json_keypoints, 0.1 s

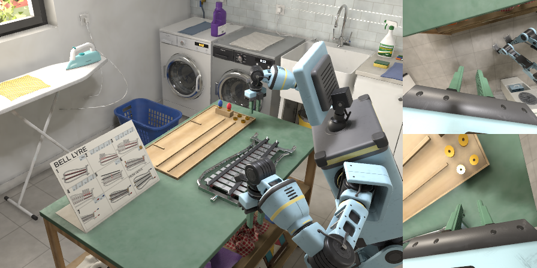R 447 -558 120, -2 0 -100, -73 -69 1, 33. L 399 388 198, 1 -1 -100, -80 -59 0, 29. Base. Camera 408 1421 1145, 14 -85 -51, -99 -16 0
{"right": {"points": [449.6, -558.2, 239.9, 466.7, -539.4, 119.6, 427.8, -576.1, 120.2]}, "left": {"points": [398.3, 389.2, 318.2, 379.5, 373.6, 198.2, 419.0, 402.8, 198.2]}, "base": [0.0, 0.0, 0.000]}

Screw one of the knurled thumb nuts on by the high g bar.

{"right": {"points": [465.3, -601.9, 224.2, 486.3, -586.9, 104.0, 442.3, -617.4, 104.4]}, "left": {"points": [398.4, 389.2, 317.3, 379.5, 373.7, 197.3, 418.9, 402.9, 197.3]}, "base": [-0.1, 0.2, 0.000]}
